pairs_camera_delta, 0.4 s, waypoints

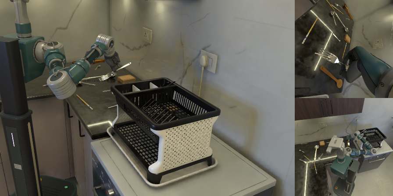R -180 -146 1543, 35 83 44, -26 -37 89, 0, tips 17 35 107, 19 52 107, 7 45 63, -10 43 56, -22 41 51. Base. Camera 761, 4 -91 -41

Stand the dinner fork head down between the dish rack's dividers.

position x=+26 y=-30 z=-97 rotation rx=-2.1 ry=+25.3 rz=-0.6 grip=+1 thumb thumb_x=+0 thumb_y=+5 thumb_z=-3 index index_x=+0 index_y=-2 index_z=-1 middle middle_x=+0 middle_y=+0 middle_z=+0 ring ring_x=+0 ring_y=+0 ring_z=+1 little little_x=+0 little_y=+0 little_z=+0
